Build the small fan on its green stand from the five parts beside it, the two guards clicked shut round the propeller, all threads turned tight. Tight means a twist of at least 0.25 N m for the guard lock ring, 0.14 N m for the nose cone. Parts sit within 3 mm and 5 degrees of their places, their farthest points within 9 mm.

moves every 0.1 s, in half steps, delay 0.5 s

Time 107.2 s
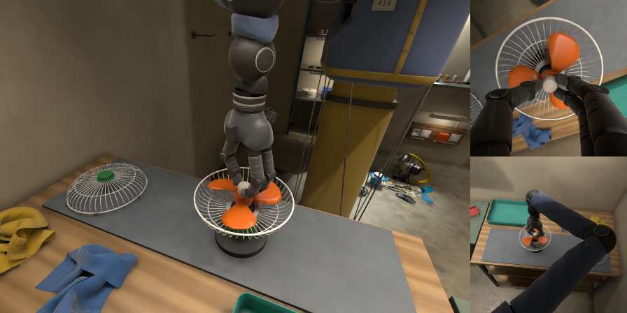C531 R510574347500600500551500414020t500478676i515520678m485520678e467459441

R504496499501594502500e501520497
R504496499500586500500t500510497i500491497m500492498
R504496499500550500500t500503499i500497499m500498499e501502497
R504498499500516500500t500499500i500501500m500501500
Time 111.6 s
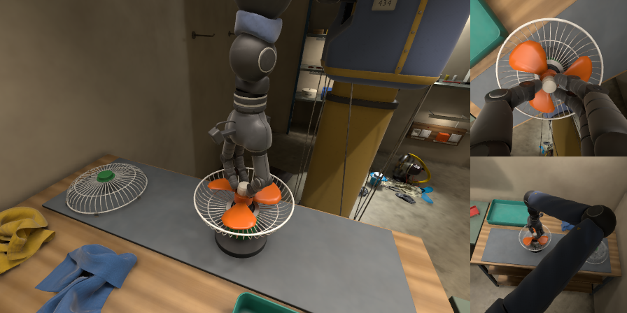C531 R511574346500600500457500590021t500477676i515519677m485521677e472437435

R500498506501594502500
R500498506501594502500e494524506
R500498506502594499500
R503498508502594499500
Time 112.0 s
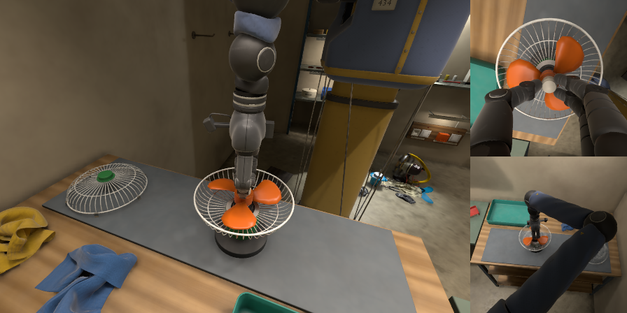C531 R510574346500600500529500596021t500477676i515518677m485521677e470443437

R503498508503594501500e497524503
R503498508501594502500e499522503
R505498507501594502500e496524506
R505498507503594501500e495524504
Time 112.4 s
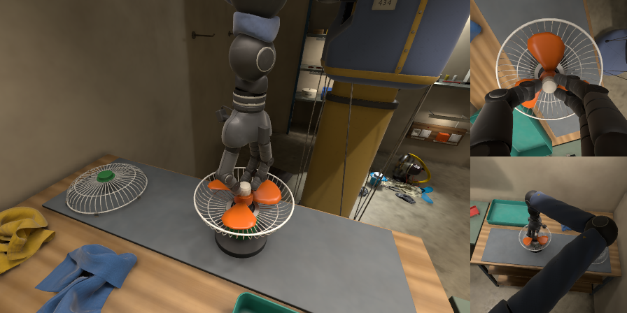C531 R510574347500600500585500553020t500477676i515518677m485521677e468448439

R505498507503594501500e498524501
R506500504503594501500i500491497m500486496
R506500504500594500500
R506498504500588500500
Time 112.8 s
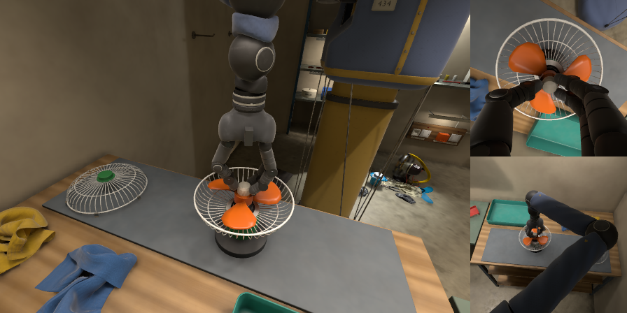C531 R510574347500600499599500483020t500478676i515518677m485522677e467453441

R506500504503580501500
R505500502503572501500
R505500502500564500500
R505500502500554500500
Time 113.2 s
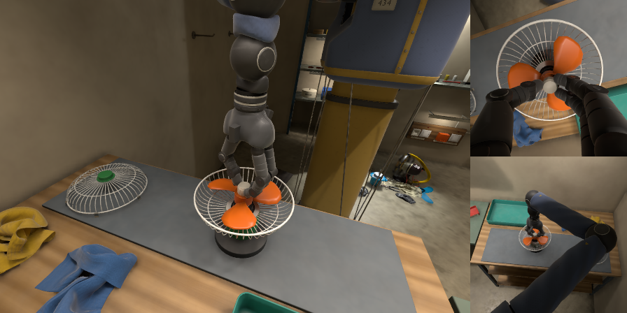C531 R511574348500600500562500422019t500479676i515518677m485523678e466458442

R503500503503548501500
R505500502503546501500
R504500501500546500500m500484495
R503500501500546500500
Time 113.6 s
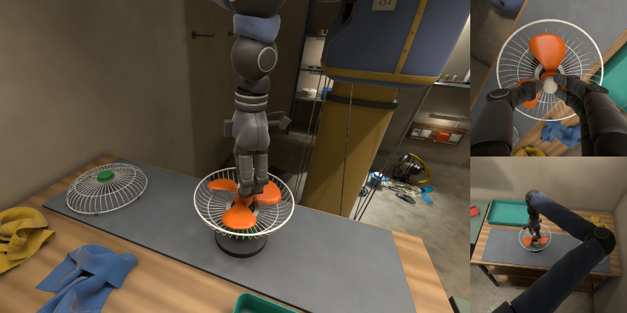C531 R511574348500600500511500401019t500479676i515519677m485523678e466462443

R503500503500546500500
R503500503501538502500
R503498501500488500500
hold
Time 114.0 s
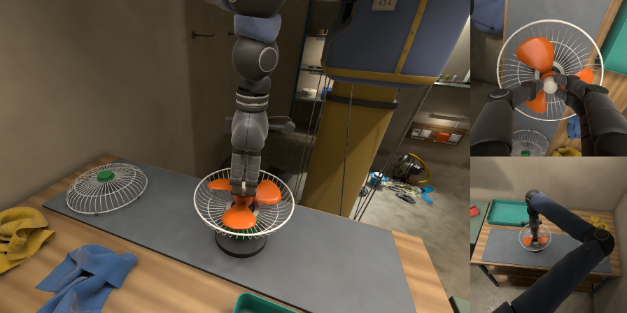C531 R512574347500600500475500403019t500479675i515518677m485523678e466465443

hold
hold
hold
R503498501500512500500e502482493
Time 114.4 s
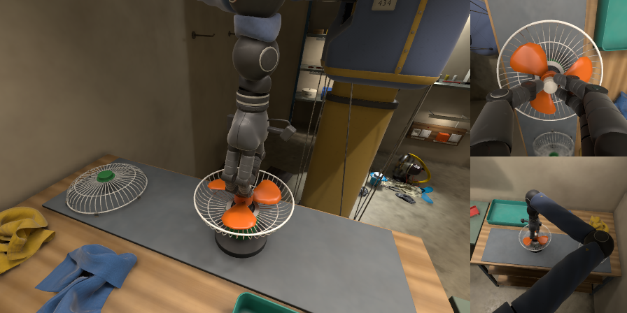C531 R512574347500600500460500408018t500480675i515518677m485523678e466466443

R503498501500522500500e502472493
R503498501500516500500t500511496m500484494
hold
hold
R503498501501516502500
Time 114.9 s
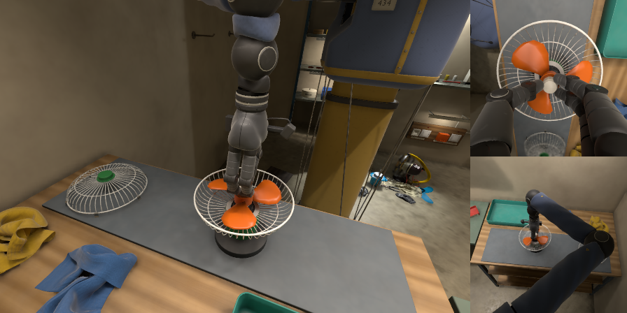C531 R512574347501600500462500408018t500480675i515518677m485523678e466464442

R503498501501530502500
R503498503500522500500i500494498
Re500466494
hold
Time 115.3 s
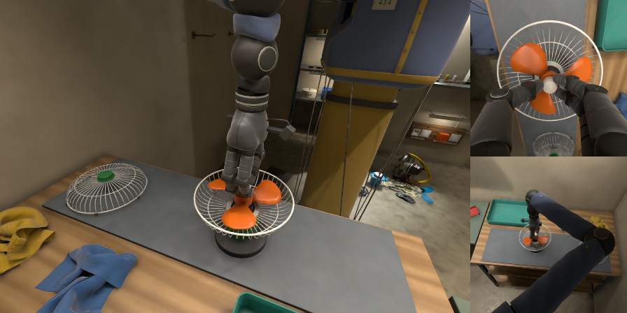C531 R512574347501600500453500412018t500480675i515517677m485522678e466462442

hold
Rt500512496i500492498m500482494
R503498501500500500500
hold
